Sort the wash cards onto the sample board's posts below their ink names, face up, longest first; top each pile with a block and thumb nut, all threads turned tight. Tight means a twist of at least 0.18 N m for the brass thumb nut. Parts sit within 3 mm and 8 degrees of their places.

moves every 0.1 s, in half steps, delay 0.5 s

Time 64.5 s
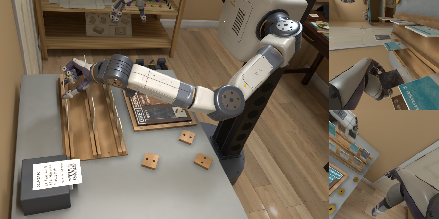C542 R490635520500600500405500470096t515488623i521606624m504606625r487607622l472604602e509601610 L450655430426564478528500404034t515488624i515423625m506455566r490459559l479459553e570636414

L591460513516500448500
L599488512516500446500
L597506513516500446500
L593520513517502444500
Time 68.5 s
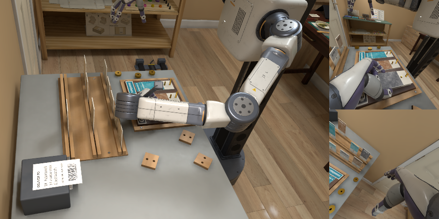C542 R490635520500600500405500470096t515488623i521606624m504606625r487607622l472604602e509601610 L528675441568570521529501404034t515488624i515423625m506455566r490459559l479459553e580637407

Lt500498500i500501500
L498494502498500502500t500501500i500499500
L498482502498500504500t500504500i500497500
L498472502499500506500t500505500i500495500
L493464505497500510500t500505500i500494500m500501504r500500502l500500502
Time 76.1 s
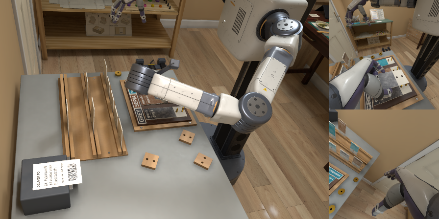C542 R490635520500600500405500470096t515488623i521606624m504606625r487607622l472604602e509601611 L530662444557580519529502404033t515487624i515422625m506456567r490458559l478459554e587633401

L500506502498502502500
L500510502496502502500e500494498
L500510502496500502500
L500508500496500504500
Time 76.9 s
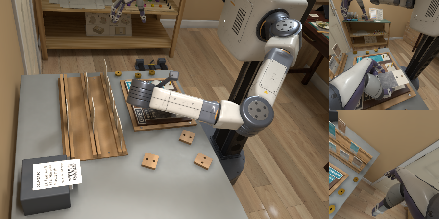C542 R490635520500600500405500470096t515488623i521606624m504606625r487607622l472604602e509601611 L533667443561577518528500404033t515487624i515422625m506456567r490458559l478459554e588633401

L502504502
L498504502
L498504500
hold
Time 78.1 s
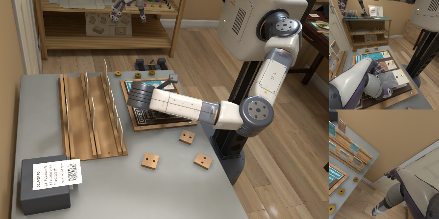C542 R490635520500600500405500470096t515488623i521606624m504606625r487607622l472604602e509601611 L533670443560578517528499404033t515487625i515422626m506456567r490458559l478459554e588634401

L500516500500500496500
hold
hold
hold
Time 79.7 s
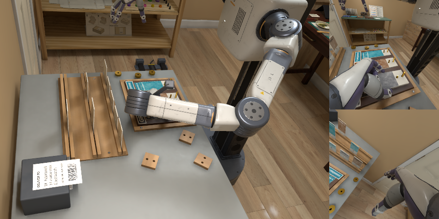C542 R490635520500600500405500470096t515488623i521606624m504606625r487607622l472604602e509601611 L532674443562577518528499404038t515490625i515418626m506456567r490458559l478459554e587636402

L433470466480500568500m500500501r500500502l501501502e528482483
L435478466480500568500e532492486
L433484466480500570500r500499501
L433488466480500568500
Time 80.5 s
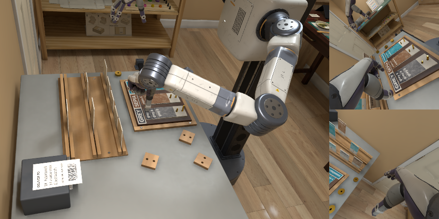C542 R490635521500600500405500470096t515488623i521606624m504606625r487607622l472604602e509601611 L508658431490599497529500404042t515492625i515414626m506456574r490460566l479461559e595627396

L450512478490500537500
L465512486493500525500
L483508492
L494504497500500504500
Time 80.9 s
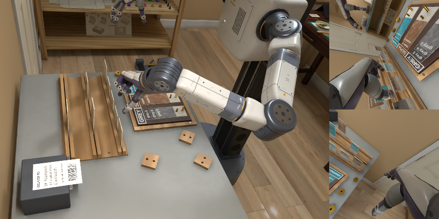C542 R490635520500600500405500470096t515488623i521606624m504606625r487607622l472604602e509601611 L494656424449585485528500404042t515492625i515414626m506456574r490460566l479461559e600630395

L498500500500500502500
hold
L498502500
L490512499
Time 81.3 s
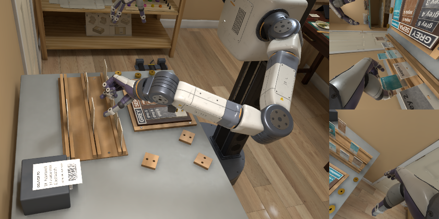C542 R490635520500600500405500470096t515488623i521606624m504606625r487607622l472604602e509601611 L481657419427565479528500404042t515492625i515414626m506456574r490460566l479461559e601636397

L478520495
L475524493
L477520493e481504508
L482516496
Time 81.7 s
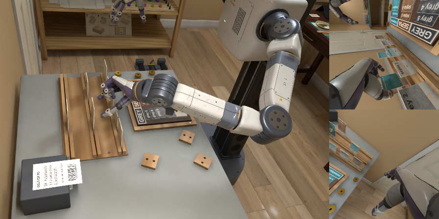C542 R490635520500600500405500470096t515488623i521606624m504606625r487607622l472604602e509601611 L481657419426564479528500404042t515492625i515414626m506456574r490460566l479461559e600637397

L488510497
L494506497
hold
hold
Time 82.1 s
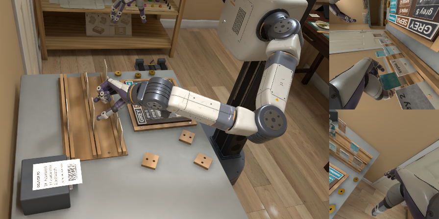C542 R490635520500600500405500470096t515488623i521606624m504606625r487607622l472604602e509601610 L477661418426564479528500404042t515492625i515414626m506456574r490460566l479461559e596638399

hold
Lt500497500i500503500
hold
Li500503500
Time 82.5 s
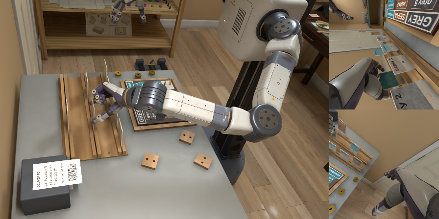C542 R490635520500600500405500470096t515488623i521606624m504606625r487607622l472604602e509601610 L474663417426564479528500404042t515492625i515414626m506456574r490460566l479461559e595639400

Lt500498500i500504500
Lt500497500i500504500
Li500505500
Lt500497500i500506500
Lt500499500i500502500
Lt500495499i501505499m500500498r500500498l500500498
Lm500500497r500500497
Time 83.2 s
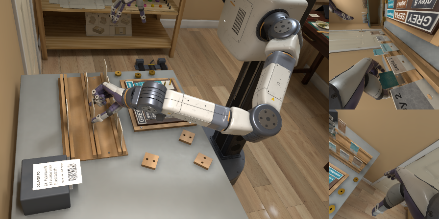C542 R490635520500600500405500470096t515488623i521606624m504606625r487607622l472604602e509601610 L474663417426564479528500404037t515489625i515418626m506456574r490460566l479461559e595639400

L500496500t501493499i501506499m500500497r500500497l501500497
L500488500m500500497r500500497
L500482500m500500497r500500497l501499498
L500484500t500494500m500500497l500499498
L500490500
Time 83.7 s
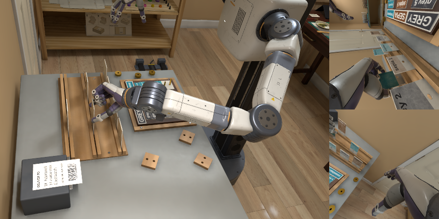C542 R490635520500600500405500470096t515488623i521606624m504606625r487607622l472604602e509601610 L474663417426564479528500404033t515488625i515422625m506456573r490460565l479461558e595639400

Lm500500498r500499498l500499498
hold
hold
L500476502500500498500
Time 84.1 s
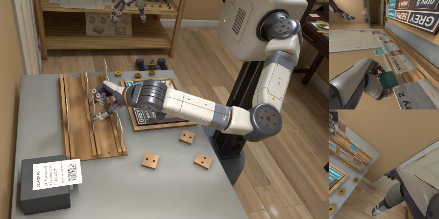C542 R490635520500600500405500470096t515488623i521606624m504606625r487607622l472604602e509601610 L475660417426564479528500404033t515487624i515422625m506456569r490460561l479460555e595638400

L502450504503500490500
L512422518507500477500
L524412537512500463500
L539426561515500453500
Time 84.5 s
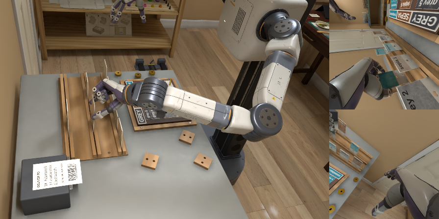C542 R490635520500600500405500470096t515488623i521606624m504606625r487607622l472604602e509601610 L474660417426564479528500404033t515487624i515422625m506456567r490459559l479459553e595637400

L549456578516500448500
L555482583516500446500e465466508
L553500581516500446500
L551514578516500446500
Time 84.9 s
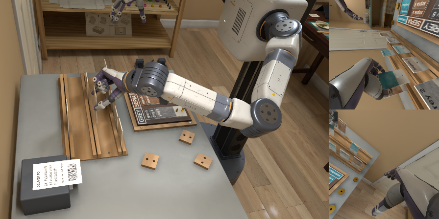C542 R490635520500600500405500470096t515488623i521606624m504606625r487607622l472604602e509601610 L477646421437575482528501404033t515487624i515422625m506456567r490459559l479459553e590630399

L550522576516502448500
L548528574516502448500
L548532574516500446500
L548538574516500446500
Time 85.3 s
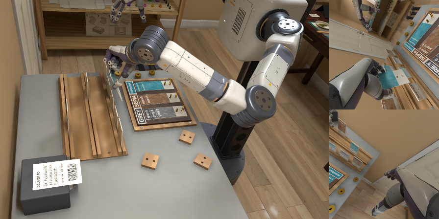C542 R490635521500600500405500470096t515488623i521606624m504606625r487607622l472604602e509601610 L488641436465593490529501404033t515487624i515422625m506456567r490459559l479459553e584624400

L548544574516500448500
L550550576516500448500e481532526
L552554576516500448500e485536526
L548554570515500453500
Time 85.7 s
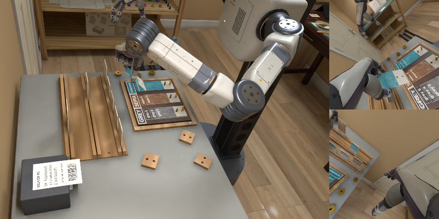C542 R490635520500600500405500470096t515488623i521606624m504606625r487607622l472604602e509601610 L502647454507600502528500404033t515487624i515422625m506456567r490459559l479459553e575624405

L541552561513500461500
L529544544507500473500
L517532526506500485500
L507518511
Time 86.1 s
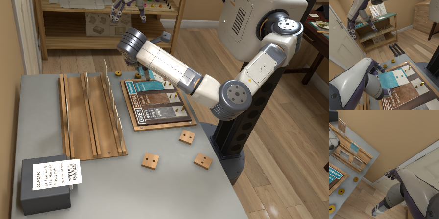C542 R490635520500600500405500470096t515488623i521606624m504606625r487607622l472604602e509601610 L512655468540591512528500404033t515487624i515422625m506456567r490459559l479459553e571629410

hold
L500500500500500500500
hold
L500500500
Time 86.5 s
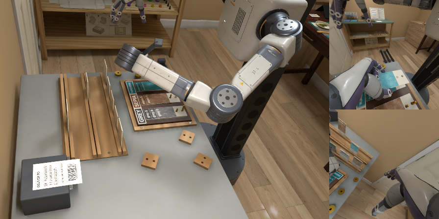C542 R490635521500600500405500470096t515488623i521606624m504606625r487607622l472604602e509601610 L521665480562577518528500404033t515487624i515422625m506456567r490459559l479459553e570638415

L500508498500498502500
L502514498
L500516498
L498512498500500502500
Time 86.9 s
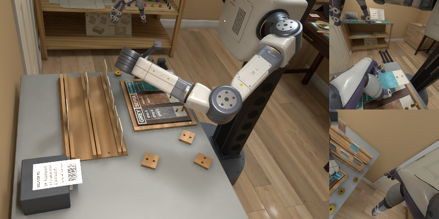C542 R490635520500600500405500470096t515488623i521606624m504606625r487607622l472604602e509601610 L521666480562576519528501404033t515487624i515422625m506456567r490459559l479459553e570639416

L500510500t501494500r500499500
L504506500
L502504502
L498502502
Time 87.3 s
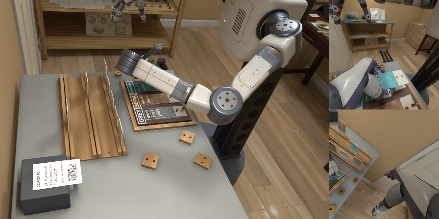C542 R490635520500600500405500470096t515488623i521606624m504606625r487607622l472604602e509601610 L521668480561577519529501404033t515487624i515422625m506456567r490459559l479459553e571640415

L498504502
hold
L500502498
hold
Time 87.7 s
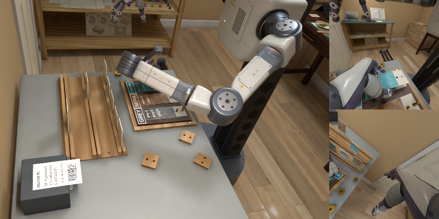C542 R490635520500600500405500470096t515488623i521606624m504606625r487607622l472604602e509601610 L522670480561577519529501404033t516487625i515422625m506456567r490458559l479459553e571640415

hold
hold
L500514500500500496500
L500528500503500494500
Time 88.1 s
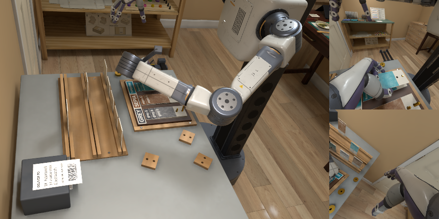C542 R490635521500600500405500470096t515488623i521606624m504606625r487607622l472604602e509601610 L521670480561577519529501404033t516487625i515422625m506456567r490458559l479459553e571641416

L500532500503500492500
L498524500503500494500
L500514500
hold
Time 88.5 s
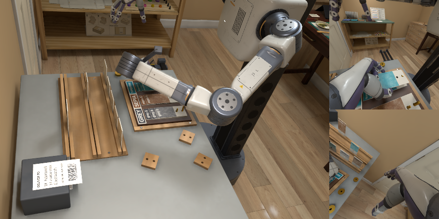C542 R490635521500600500405500470096t515488623i521606624m504606625r487607622l472604602e509601610 L521671480561577519529501404033t516487625i515422625m506456567r490458559l479459553e571641416

hold
L500500500
Lt500495500i500505500
Lt500498500i500502500
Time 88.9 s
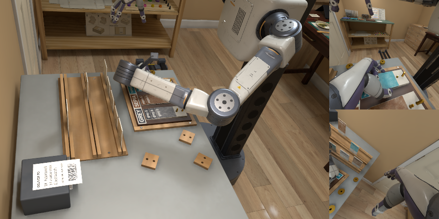C542 R490635520500600500405500470096t515488623i521606624m504606625r487607622l472604602e509601610 L521676480564574521529502404033t516487625i515422625m506456567r490458559l479459553e571643418

Lt500501500i500499500
L498494500t500503500i500497500
L498484498498500502500t500505500i500495500
L496474496498500504500t500505500i500493500m500500503r500501503l500501502
L493466491497500510500t500502500i500495500m500500505r500502503l500500503
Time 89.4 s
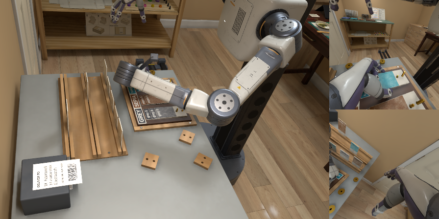C542 R490635520500600500405500470096t515488623i521606624m504606625r487607622l472604602e509601610 L521676480564574521529502404033t516488625i515422625m506456567r490458559l479459553e571643418

L476456467493500523500i500498500m500500506r500502504l500500503e501464478
L455446440487500539500m500500504r500501503l500500503e501450470
L439448418484500550500e508448467
L434458412483500558500m500500501r500500502
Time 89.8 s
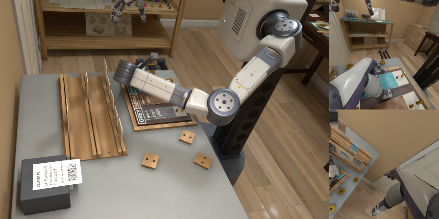C542 R490635520500600500405500470096t515488623i521606624m504606625r487607622l472604602e509601610 L521675480564574520529501404038t515490625i515419625m506456567r490458559l479459553e571643417

L430466409480500564500m500500501l500501501
L430474407478500566500r500499501
L432480410478500566500r500499501
L432486412480500566500l501500501
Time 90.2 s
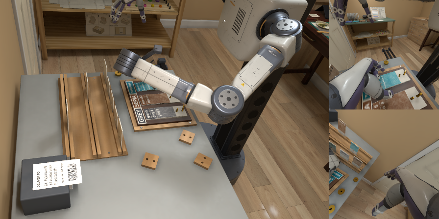C542 R490635521500600500405500470096t515488623i521606624m504606625r487607622l472604602e509601611 L514665471547587515529501404042t516493625i515414625m506457573r490460564l478460557e571633412

L430490409480500568500
L430494409480500568500e539510480
L426496407480500566500e532512486
L426500409481500562500
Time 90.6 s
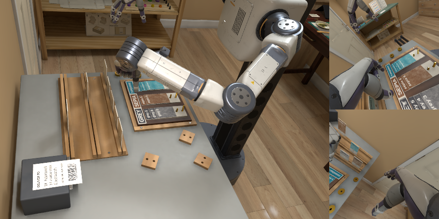C542 R490635521500600500405500470096t515488623i521606624m504606625r487607622l472604602e509601611 L498659451504600502528501404042t516493625i515414625m506457574r490460565l478461559e576629406

L431506417482500552500
L439510433487500541500
L455512454493500527500
L469512474496498518500
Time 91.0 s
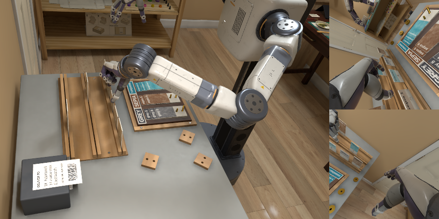C542 R490635520500600500405500470096t515488623i521606624m504606625r487607622l472604602e509601611 L481656432457590489528501404042t516493625i515414625m506457574r490460566l479460559e584630402

L485508488
hold
hold
hold
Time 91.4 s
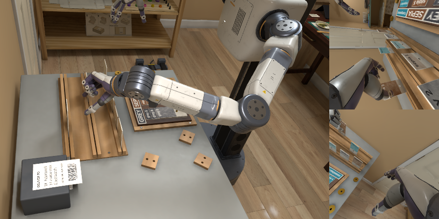C542 R490635520500600500405500470096t515488623i521606624m504606625r487607622l472604602e509601610 L467656417431570481527500404042t516493625i515414625m506457574r490460566l479460559e584634403

L488510499
L476520495498502500500
L473522493
L477520493
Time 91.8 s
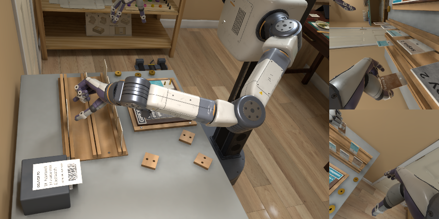C542 R490635520500600500405500470096t515488623i521606624m504606625r487607622l472604602e509601610 L463657413426564479528501404042t516493625i515414625m506457574r490460566l479460559e583636405

L484516496
L488512499
hold
L498502500
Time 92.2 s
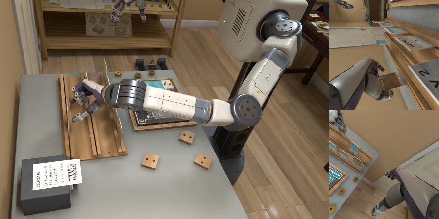C542 R490635520500600500405500470096t515488623i521606624m504606625r487607622l472604602e509601610 L460660413426564479527500404042t516493625i515414625m506457574r490460566l479460559e580636406

hold
hold
Lt499497500i500505500
hold
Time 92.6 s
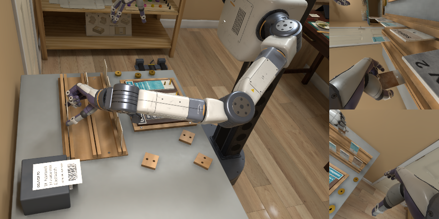C542 R490635520500600500405500470096t515488623i521606624m504606625r487607622l472604602e509601610 L457663412426564479527500404042t516493625i515414625m506457574r490460566l479460559e576637409

Li500504500
Lt500498500i500505500
Lt500498500i500505500
Lt500497500i500505500
Lt500501500i500501500
Lt501496499i501505499m500500499r500500499l500500499
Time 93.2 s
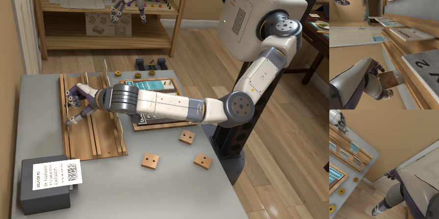C542 R490635520500600500405500470096t515488623i521606624m504606625r487607622l472604602e509601610 L457663412426564479527500404038t515491625i515418626m506457574r490460566l479460559e576637409

L500494500t501495499i501506499m500500497r500500497l500500497
L500486500t500493499i500506499
L498482500t500493500m500500497r500500497l500500498
L500486500m500500497r500500497l500500498
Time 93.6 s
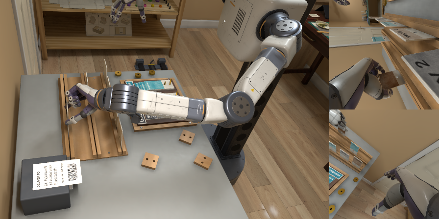C542 R490635520500600500405500470096t515488623i521606624m504606625r487607622l472604602e509601610 L457663412426564479527500404035t514489625i515422626m506457574r490460566l479460559e576637409

L500492500i501506500m500500497l500500498
Lm500500497r500499498l500499498
hold
hold
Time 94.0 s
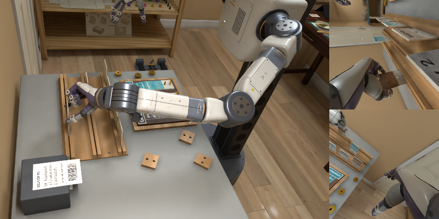C542 R490635520500600500405500470096t515488623i521606624m504606625r487607622l472604602e509601610 L457661412426564479527500404034t515489624i515424625m506456571r490460563l479460557e576636409

L500476500502500498500r499499499
L505450505503500492500
L528428521507500479500
L552424540510500463500e503442478
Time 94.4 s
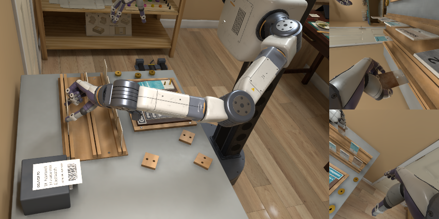C542 R490635520500600500405500470096t515488623i521606624m504606625r487607622l472604602e509601610 L457660412426564479527500404034t515489624i515423626m506456567r490459560l479460554e576636409

L574438553513500453500e507444477
L585458562516500448500e510458483
L589478567516500446500e503472490
L587490566517500444500e498478496
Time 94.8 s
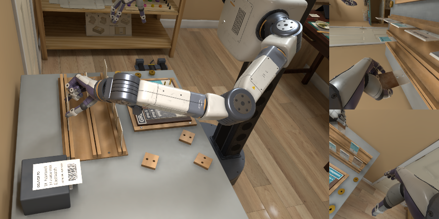C542 R490635520500600500405500470096t515488623i521606624m504606625r487607622l472604602e509601610 L459651414431570481527500404034t515489624i515424626m506456567r490458559l478459554e575631407

L583502564517500444500
L582506560518502446500
L581514562519502444500
L581520562517500444500
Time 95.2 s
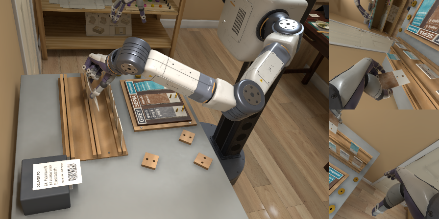C542 R490635520500600500405500470096t515488623i521606624m504606625r487607622l472604602e509601610 L477642426459590488527500404033t515489624i515424626m506456567r490458559l478459554e577622403

L579526562517500444500
L579534562516502446500e504522504
L583546564519502444500
L580554560518500446500
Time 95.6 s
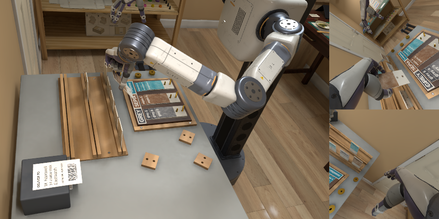C542 R490635521500600500405500470096t515488623i521606624m504606625r487607622l472604602e509601610 L495643439496600500527501404033t515489624i515424626m506456567r490458559l478459554e576621404

L568566552515500453500
L554568540513500461500
L531558524507500473500
L515544512504500484500
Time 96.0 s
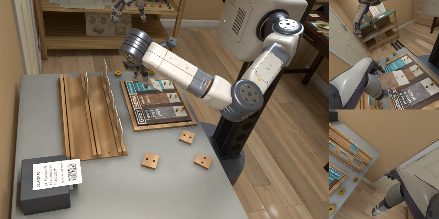C542 R490635521500600500405500470096t515488623i521606624m504606625r487607622l472604602e509601610 L511649451530595509527500404033t515489624i515424626m506456567r490458559l478459554e576624404

L504524504503500492500
hold
hold
hold
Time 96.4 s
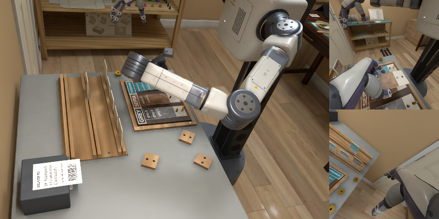C542 R490635520500600500405500470096t515488623i521606624m504606625r487607622l472604602e509601610 L526663461559579518527501404033t515489624i515424626m506456567r490458559l478459554e579635406

L500508500502498502500
L500514498
L500516498
L498514498
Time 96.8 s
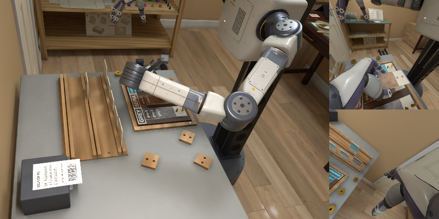C542 R490635520500600500405500470096t515488623i521606624m504606625r487607622l472604602e509601610 L527666462562576519527501404033t515489624i515424626m506456567r490458559l478459554e579636407

L500510500
L502506500
L502502502
L500502502
